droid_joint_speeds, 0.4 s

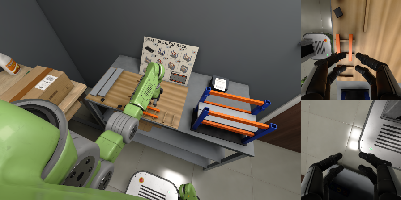R joints -20 -9 -11 53 151 45 95, 158 -220 516, -1 -21 -98, -31 93 -19, 40, tips 18 -28 147, 18 28 147, -18 28 147, -18 -28 147. L joints -4 -1 69 32 137 125 -40, 550 163 941, -1 -1 -100, 100 0 -1, 22, tips 19 19 146, 18 -19 147, -18 -19 146, -18 19 147. Torso joints 789. Base. Head 20 55. Camera 100 25 1625, 54 20 -82, 34 -94 0

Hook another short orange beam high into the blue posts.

[0.00, 0.00, 0.00, 0.00, 0.00, 0.00, 0.00, 0.68, 0.000, 0.000, 0.000, 0.000, 0.000, 0.000, 0.000, 0.000, 0.000, 0.000, 0.000, 0.000, 0.04, -0.02, -0.16, 0.06, 0.11, -0.20, 0.06, 0.82, 0.000, 0.000, 0.000, 0.000, 0.000, 0.000, 0.000, 0.000, 0.000, 0.000, 0.000, 0.000, 0.000, 0.000, 0.000, 0.000, 0.00, 0.00]
